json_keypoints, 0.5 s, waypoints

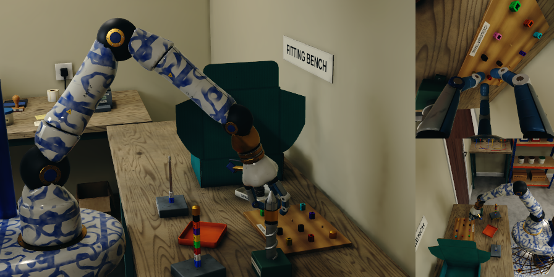R 594 -48 939, 38 4 -93, 92 6 38, 17, tips 0 -7 147, 18 10 147, -18 11 147. Base. Camera 179 -1391 1554, 18 94 -30, 98 -19 -3
{"arm": {"points": [548.6, -52.5, 1050.1, 576.8, -48.9, 932.0, 611.0, -46.6, 946.1], "thumb": [0.0, -7.4, 146.7], "index": [18.2, 10.1, 146.9], "middle": [-18.4, 10.6, 146.9]}, "base": [0.0, 0.0, 0.000]}

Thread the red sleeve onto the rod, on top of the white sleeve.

{"arm": {"points": [606.9, -89.7, 1017.4, 634.9, -86.6, 899.3, 669.1, -83.8, 913.3], "thumb": [0.0, -7.9, 146.7], "index": [17.6, 9.8, 146.7], "middle": [-18.0, 10.2, 146.9]}}
